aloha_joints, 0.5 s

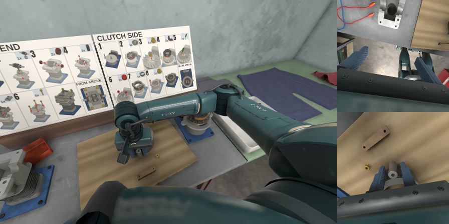R joints 70 20 -86 106 -109 92 99, 372 -18 849, 0 0 -100, 23 97 0, 34. L joints 126 78 -90 123 -63 115 -129, 299 330 1127, 0 0 -100, 0 -100 0, 110. Torso joints 378. Base. Camera 105 -30 1309, 66 -27 -70, -37 -93 0
[2.208, 1.366, -1.575, 2.153, -1.092, 2.000, -2.247, 1.00, 1.216, 0.346, -1.502, 1.857, -1.905, 1.612, 1.725, 0.31, 0.378, 0.000, 0.000, 0.000]

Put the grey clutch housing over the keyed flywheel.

[2.208, 1.366, -1.575, 2.153, -1.092, 2.000, -2.247, 1.00, 1.215, 0.346, -1.501, 1.858, -1.906, 1.613, 1.731, 0.00, 0.378, 0.000, 0.000, 0.000]
